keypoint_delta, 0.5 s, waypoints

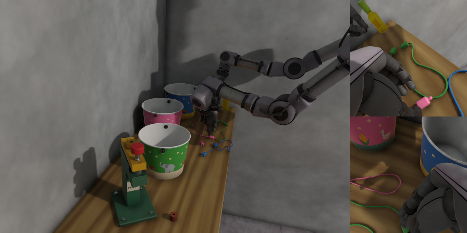R 232 510 1329, 26 85 -47, -89 40 24, 0, tips 13 40 124, 21 49 125, 5 50 124, -11 41 61, -27 38 55. L 189 584 1153, 6 100 -3, -40 0 -91, 26, tips 15 -27 124, 22 -68 125, 5 -67 125, -11 -40 66, -27 -38 59. Base. Camera 627, 2 41 91, 100 -4 0

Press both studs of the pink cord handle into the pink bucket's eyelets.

R500500500500500500500500500t500504499i500501500m500499500r500500501l500500500 L507529496497499496501499504t500500500i500499500m500500500r500500500l500500500 B500500500
